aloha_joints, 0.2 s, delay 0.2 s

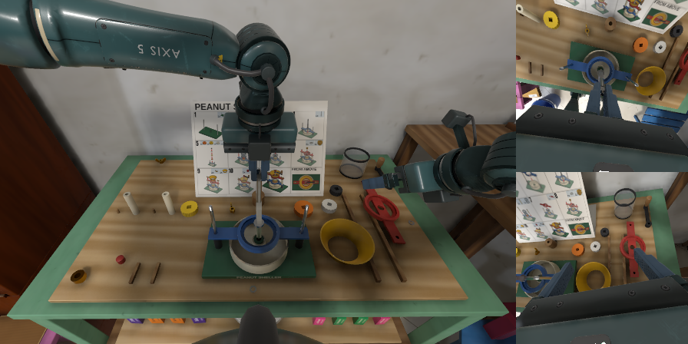R joints 92 81 -92 132 -120 59 49, 461 -285 235, 67 13 -73, 19 -98 0, 110. L joints 119 13 -106 96 -71 78 78, 436 -2 275, 14 0 -99, 1 -100 0, 7. Torso joints 371. Base. Head 0 40. Camera 114 0 549, 77 0 -64, 0 -100 0
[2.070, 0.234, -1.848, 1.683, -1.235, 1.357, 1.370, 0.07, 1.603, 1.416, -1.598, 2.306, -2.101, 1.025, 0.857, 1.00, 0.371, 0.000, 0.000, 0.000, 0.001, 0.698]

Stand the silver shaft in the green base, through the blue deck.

[2.052, 0.232, -1.863, 1.699, -1.258, 1.334, 1.386, 0.05, 1.603, 1.417, -1.598, 2.306, -2.101, 1.025, 0.857, 1.00, 0.371, 0.000, 0.000, 0.000, 0.002, 0.699]
